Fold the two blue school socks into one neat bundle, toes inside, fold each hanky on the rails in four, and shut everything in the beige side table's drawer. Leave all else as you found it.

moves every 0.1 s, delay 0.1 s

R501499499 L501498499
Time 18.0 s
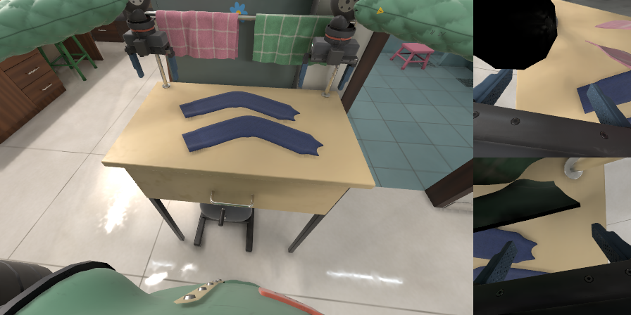C551 R565582386500600500599500485110e664540308 L436582402500600500599500485110e336544327 E508550

E499490
E497465
E494435
E492414
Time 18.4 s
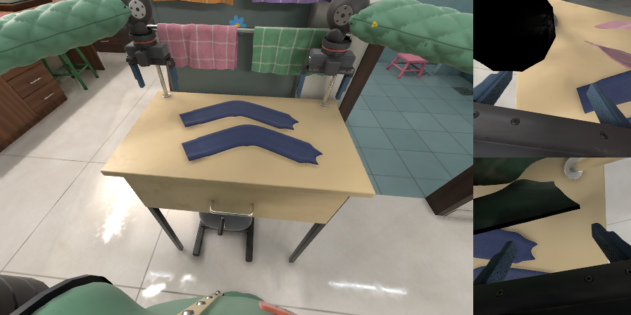C545 R564584385500600500599499486110e663543309 L434584400500600500599500486110e335546324 E508544

E491414
E494438
hold
hold
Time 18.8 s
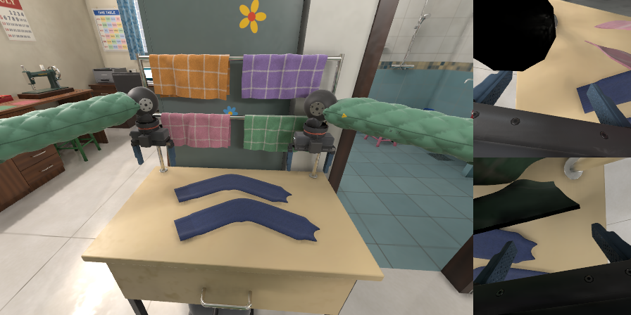C528 R559591385500600500599499489110e660549311 L429591396500600500599500489110e332553317 E506527

hold
hold
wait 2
R496499497500502500496 L506499496500498500496
R491499495500504500486 L512499492500495500486
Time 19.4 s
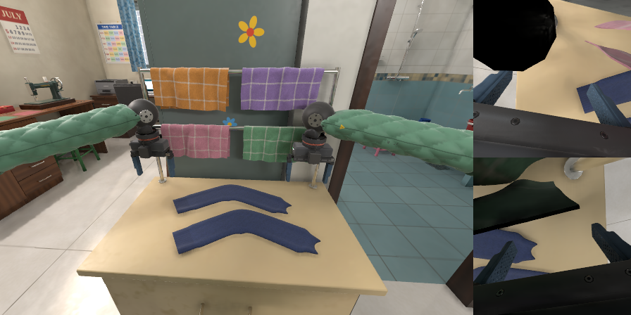C527 R559591385500600500599499489110e660550312 L429591396500600500599500490110e332553317 E506526

R484499492500506500500 L520499487500491500500
R480500491500508500479 L525499485500488500484
R477501490500510500500 L528501484500486500500
R478503490500510501490 L528502484500485500489
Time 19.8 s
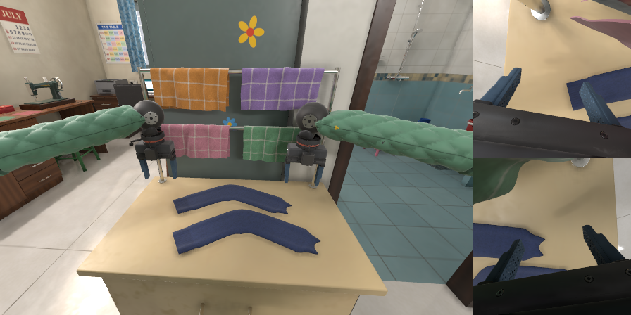C527 R552592382501600500598499479085e657550316 L437592391500600500600500504086e335553321 E506526

R479504490501510501500 L525503485500485500500
R481504491501510500489 L524503486501486500490e510499512
R482505492500510500500 L522504487501486500500e512499513
R482506493500510500490 L520505488500485500490e512500513
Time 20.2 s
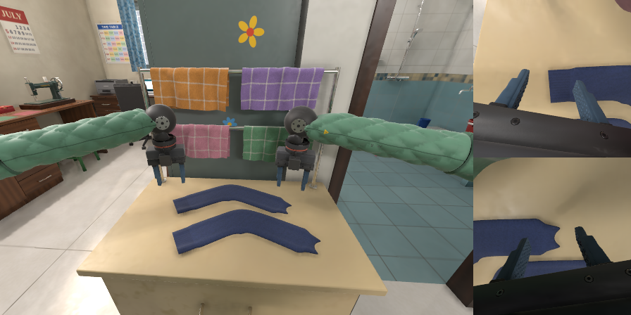C527 R543593379501600500594500465064e653550319 L447593385500600501597500525065e338552324 E506526

R483507494500510501500 L519507490499486500500
R485509495500509501500 L518509491500488500497
R487513495500505500500 L515513492500492500500
R488517496500502500496e490507509 L512517493
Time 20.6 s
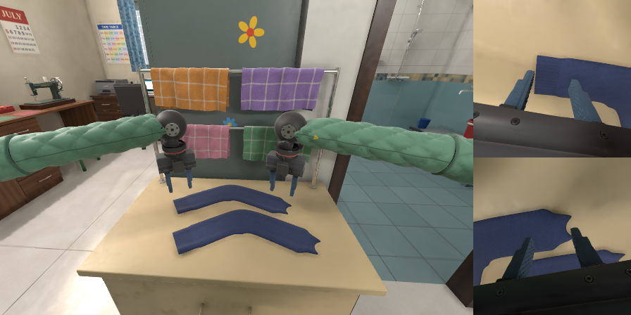C527 R536598377500600500588500453054e649552323 L455598381500600500591500542052e341554328 E506526

R491516497 L509516495
R495512498 L506512497
R498506498 L504505498
hold
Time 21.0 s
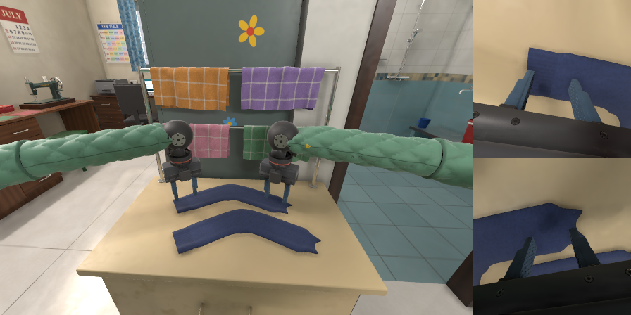C527 R532604376500600500588500452050e647553324 L458604380500600500590500544052e343556329 E506526

hold
L500498499
hold
hold
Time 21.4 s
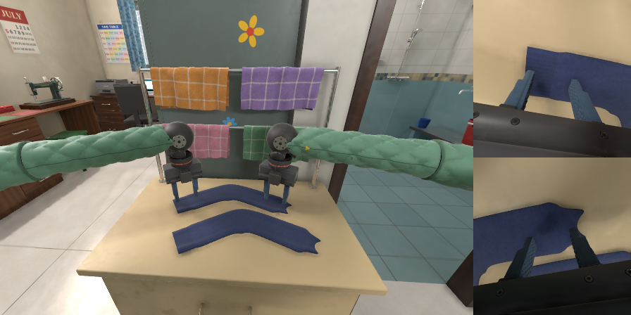C527 R532604376500600500588500452050e647553324 L458604380500600500590500544052e343556329 E506526

R501498499 L501498498
R501497498 L501497498
hold
hold
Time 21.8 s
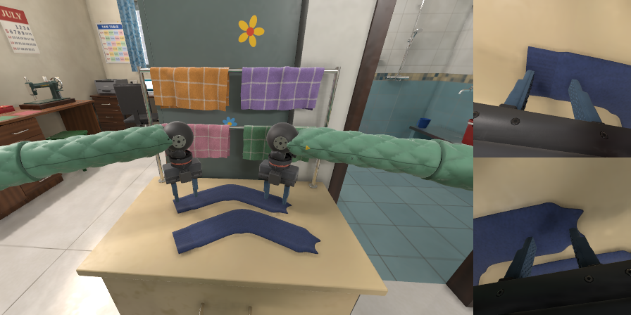C527 R532604376500600500588500452050e647553324 L458604380500600500590500544052e343556329 E506526

R501499499
hold
R501500499 L501500499
R500503500 L501502499
R499505500 L501504499
R499506500 L501505499
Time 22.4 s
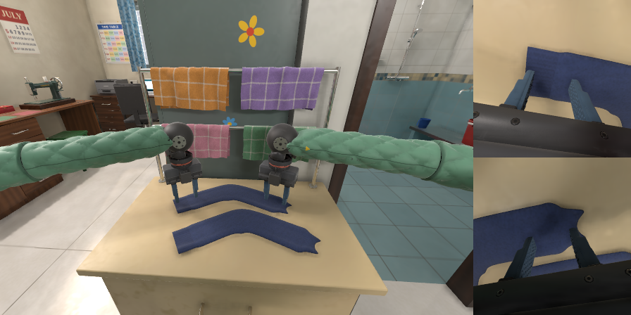C527 R532605376500600500588500452050e647554325 L458605380500600500590500544052e343557329 E506526

R499504499 L501504499
R500501499
hold
hold
R501499499 L501499499
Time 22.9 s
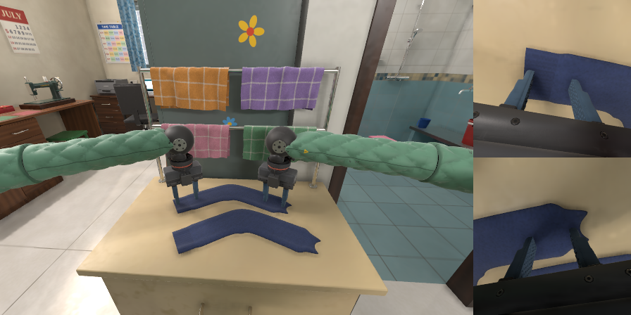C527 R532607376500600500588500452050e647554325 L458606380500600500590500544052e343557329 E506526

R501500499 L501500499
R501502499 L501501499
R500502499 L500501499
R500502499 L500502499
R501501499
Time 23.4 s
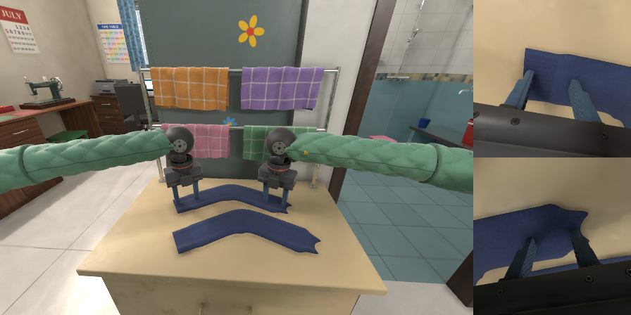C527 R532608376500600500588500452050e647555325 L458607380500600500590500544052e342558329 E506526

R501501499 L501501499
R501501499 L501501499500500500497
R500502499 L501502499
R501502499 L501502499
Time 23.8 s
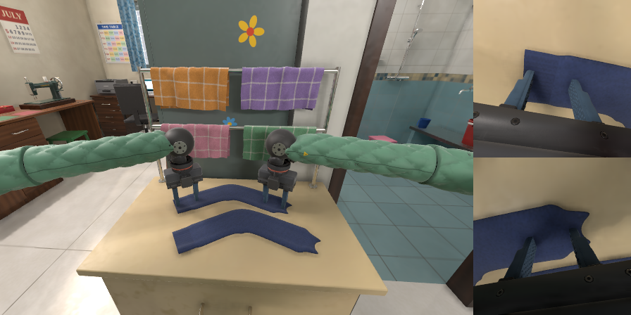C527 R532609376500600500588500452050e647556325 L458608380500600500590500544049e343558329 E506526

hold
L501501499
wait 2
R500501499500500500494 L501501499500500500496
R499501500 L502501499
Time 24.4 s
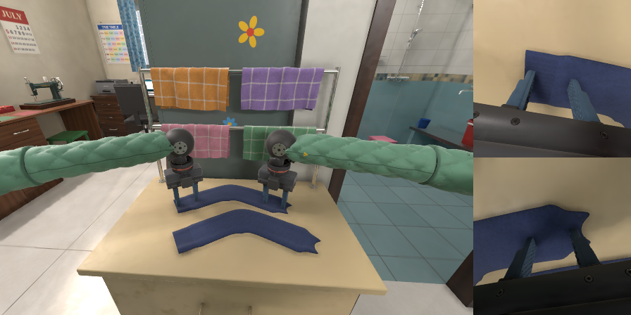C527 R532609376500600500588500452050e647556325 L458609380500600500590500544047e343558330 E506526

R499501500500500500490 L502501500500500500492
R499502500 L502501500
R499501500500500500497 L503501500500500500497
R499501500 L503501500
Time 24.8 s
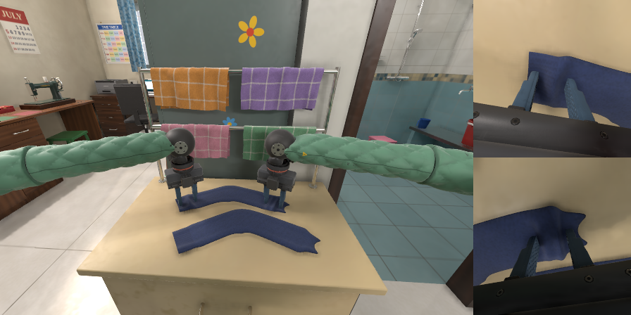C527 R531609377500600500588500452037e646556326 L459609380500600500590500544036e343558331 E506526

R499501500500500500495 L503501500500500500496
R499501500
R499502500500500500496 L502500500501500500496
R499501500 L502501500
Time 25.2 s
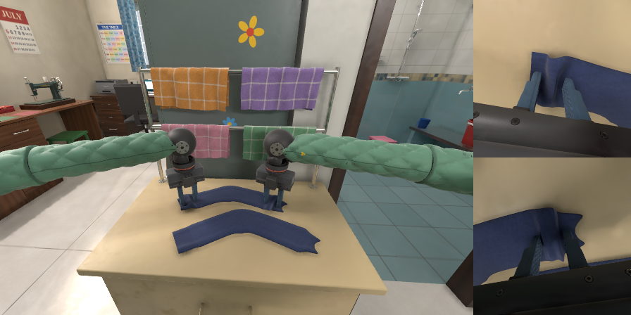C527 R530609377500600500588500452028e646556326 L459608380500600500590500544029e344558331 E506526

R499501500500500500496 L503501500500500500495
R499502501 L503501500
R499501501500500500496 L503501500500500500496
R499501500 L503501501
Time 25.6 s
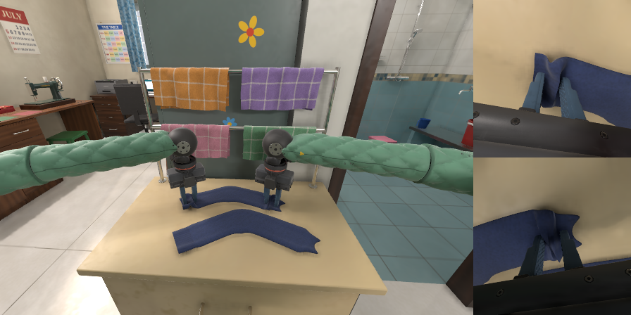C527 R529609378500600500588500453020e645556327 L460609381500600500590500543020e345558332 E506526

R499502500500500500495 L503501501500500500496
R499502500
R499501500500500500496 L502500500500500500496
R499501500 L503501500
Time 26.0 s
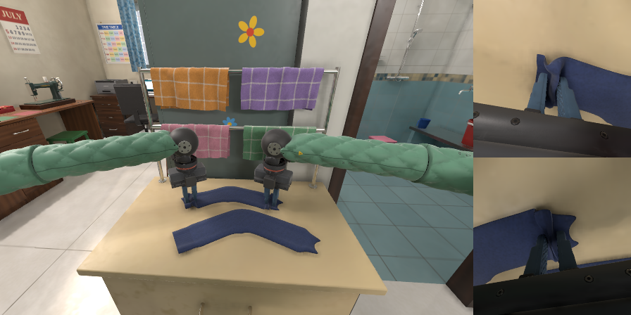C527 R529609378500600500588500453011e644556327 L461608381500600500590500543012e345558332 E506526

R499502500500500500497 L503501500500500500497
R499501500 L503501500
R499501500500501500497 L503501500500500500497
R498502500
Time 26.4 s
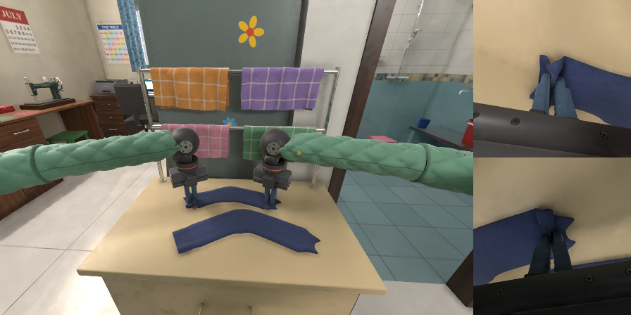C527 R528609378500600500588500452004e644556328 L462608382499600500590501543004e346558333 E506526

R498501500500500500500 L502500500
L503501500
R499502500
L502501499500500499490
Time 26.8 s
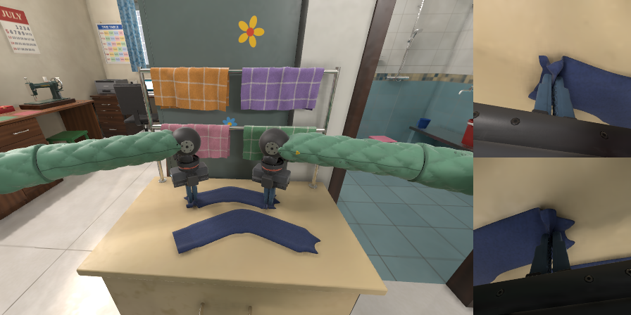C527 R527609379500600500588500452004e643556328 L462608382499600500590501543004e347558334 E506526

hold
hold
R501501499
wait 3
R501498499 L501497499
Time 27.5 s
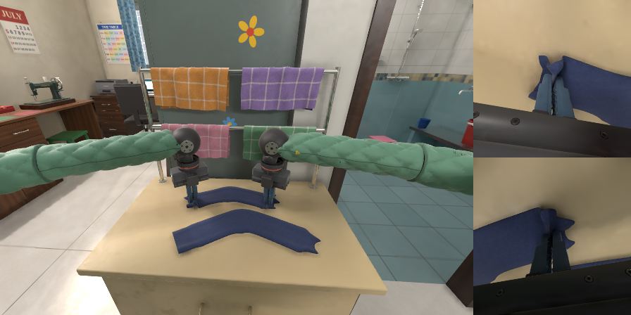C527 R527609379500600500588500452004e643556328 L462608382500600500590500543004e346559333 E506526

R501494498 L501493498
R501489497 L501488497
R502484495 L501483495
R502482493 L502481494
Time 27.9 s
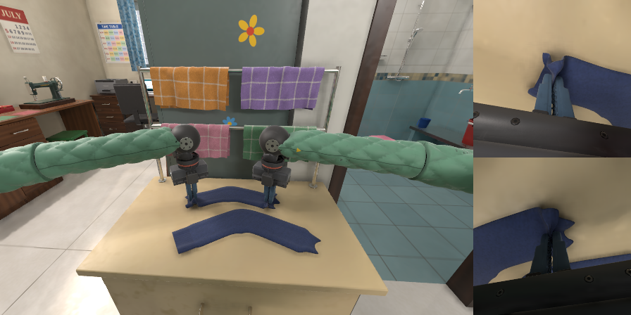C527 R528605378500600500588500452004e643554328 L463604381500600500590500543004e346557333 E506526

R502482492500500501500 L503483493
R502485492 L503485492
R503487491 L503486491
R504489489 L503488489
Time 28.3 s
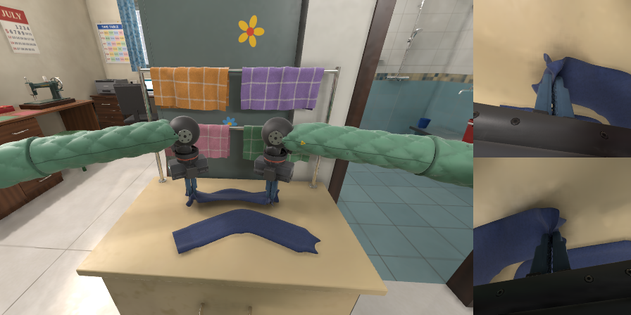C527 R528599375500600500588501452004e645551326 L463598378500600500590500543004e346555333 E506526

R505489487 L504489487
R505489485 L505489485e503493502
R505490484 L506490484e504495503
R505491482 L506491482e504498503
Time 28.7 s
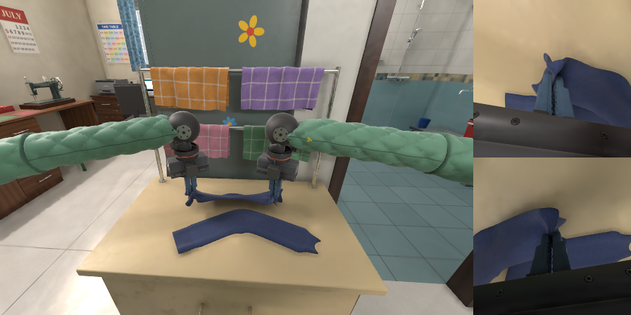C527 R530595369500600500588500452004e647550324 L465595372500600500590500543004e346552333 E506526

R506492481 L506493480e503498502
R506494480 L506494480e502500502
R506496481 L506495481e504500503
R505497485 L505497485e503502503
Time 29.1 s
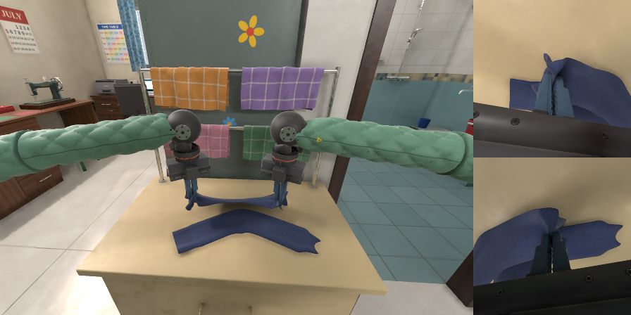C527 R532593362500600500588501452004e651549321 L467593365500600500590500543004e346551333 E506526

R504498489 L503498489e502502502
R502498494 L502498494
hold
hold
